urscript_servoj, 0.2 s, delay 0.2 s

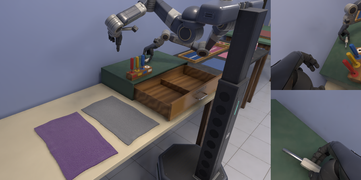R joints 24 40 -59 83 25 -67 29, 573 -54 937, -2 14 -99, 98 20 0, 18, tips 15 29 125, 24 62 125, 6 62 126, -10 40 60, -21 39 55. L joints 4 111 104 95 -71 -116 -133, 441 368 1158, 23 -21 -95, -70 64 -31, 46, tips 15 -17 124, 24 -78 125, 6 -77 125, -10 -40 66, -21 -39 60. Torso joints 670. Base. Camera -460 1159 1538, 60 -63 -49, -71 -70 4
servoj([0.4217, 0.7020, -1.0306, 1.4444, 0.4327, -1.1625, 0.4990]) # right
rq_move(207) # right
set_thumb([0.015, 0.029, 0.125]) # right
set_index([0.024, 0.062, 0.125]) # right
set_middle([0.006, 0.062, 0.126]) # right
set_ring([-0.010, 0.040, 0.060]) # right
set_little([-0.021, 0.039, 0.055]) # right
servoj([0.0628, 1.9386, 1.8075, 1.6655, -1.2476, -2.0173, -2.3127]) # left
rq_move(134) # left
set_thumb([0.015, -0.017, 0.124]) # left
set_index([0.024, -0.078, 0.125]) # left
set_middle([0.006, -0.077, 0.125]) # left
set_ring([-0.010, -0.040, 0.066]) # left
set_little([-0.021, -0.039, 0.060]) # left
set_torso([0.670])
set_base([0.000, 0.000, 0.0000])

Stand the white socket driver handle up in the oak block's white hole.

servoj([0.4304, 0.7788, -1.0484, 1.6041, 0.4462, -1.2602, 0.4691]) # right
rq_move(247) # right
set_thumb([0.017, 0.045, 0.120]) # right
set_index([0.023, 0.056, 0.124]) # right
set_middle([0.006, 0.053, 0.123]) # right
set_ring([-0.010, 0.041, 0.057]) # right
set_little([-0.021, 0.041, 0.052]) # right
servoj([0.0624, 1.9399, 1.8064, 1.6662, -1.2485, -2.0183, -2.3125]) # left
rq_move(132) # left
set_index([0.024, -0.077, 0.126]) # left
set_little([-0.020, -0.039, 0.060]) # left
